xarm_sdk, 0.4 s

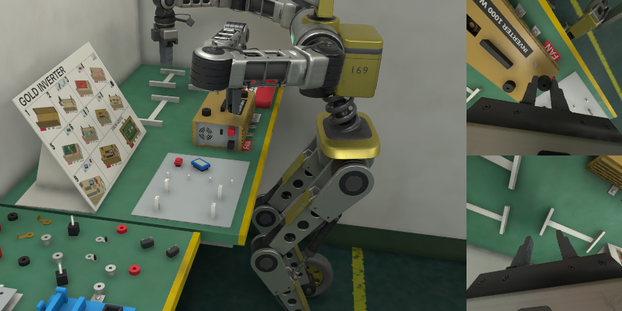R 511 -252 136, 0 0 -100, -48 87 0, 47. L 270 78 124, 0 0 -100, -49 87 0, 24. Base. Camera 226 1440 710, 2 -88 -48, -100 -4 3
right.set_servo_cartesian([511.2, -251.7, 136.4, 179.8, 0.2, -151.0])
right.set_gripper_position(360)
left.set_servo_cartesian([269.6, 77.8, 124.4, -179.8, 0.1, -150.4])
left.set_gripper_position(188)
base.move(0.0, 0.0, 0.0)

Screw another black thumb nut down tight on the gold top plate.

right.set_servo_cartesian([511.2, -251.6, 136.3, 179.8, 0.2, -151.0])
left.set_servo_cartesian([264.0, 48.6, 129.6, -179.6, -0.1, -121.4])
left.set_gripper_position(111)
base.move(-0.2, 0.0, 0.0)
